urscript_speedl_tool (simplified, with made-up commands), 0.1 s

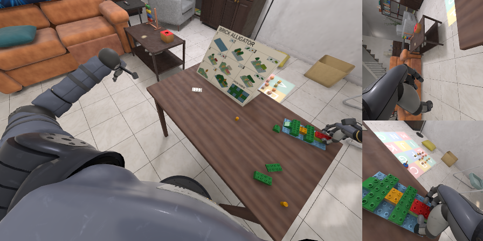R 693 547 250, -13 99 0, 56 7 83, 17, tips 17 24 107, 17 68 108, 6 45 63, -10 43 56, -22 42 51. L -350 431 568, -56 82 11, -19 0 -98, 34, tips 15 -13 124, 15 -80 125, 6 -44 74, -10 -40 66, -21 -39 59. Base. Camera 573, 0 84 54, 100 0 0

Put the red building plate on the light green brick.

right: speedl(in_tool([0.004, 0.004, -0.046, -0.06, -0.01, -0.01]), a=5)
right: rq_move(191)
right: set_thumb([-0.001, -0.027, -0.005])
right: set_index([-0.002, 0.034, 0.000])
right: set_middle([0.000, -0.005, 0.015])
right: set_ring([0.001, -0.006, 0.011])
right: set_little([0.000, 0.000, 0.000])
left: speedl(in_tool([0.000, 0.000, 0.000, 0.00, 0.00, 0.00]), a=5)
left: rq_move(166)
left: set_thumb([0.000, 0.000, 0.000])
left: set_index([0.000, 0.000, 0.000])
left: set_middle([0.000, 0.000, 0.000])
left: set_ring([0.000, 0.000, 0.000])
left: set_little([0.000, 0.000, 0.000])
set_base([0.000, 0.000, 0.00])
